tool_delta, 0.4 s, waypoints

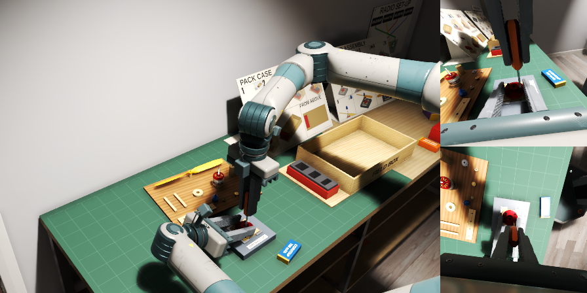R 103 708 786, 1 100 0, 65 0 -76, 20. L 99 787 802, 70 37 61, 66 0 -75, 45. Base. Camera 835, 3 56 83, 100 -5 0

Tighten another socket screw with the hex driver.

R499500504499499596480 L499500501500499500500 B500500500
